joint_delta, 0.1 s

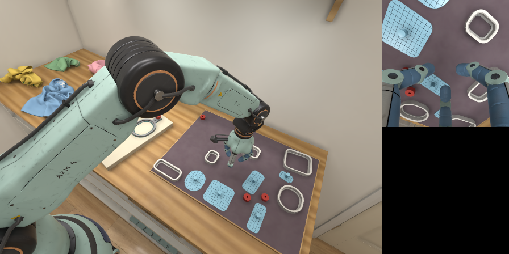R joints 27 46 78 3 52 -32, 534 -269 939, 0 1 -100, 100 6 0, 36, tips 0 -26 146, 22 13 146, -22 13 146. Torso joints 318. Base. Camera 78 -337 1551, 60 34 -72, 53 -85 4

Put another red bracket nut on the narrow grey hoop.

R554531439496530275501t500500500i500500500m500500500
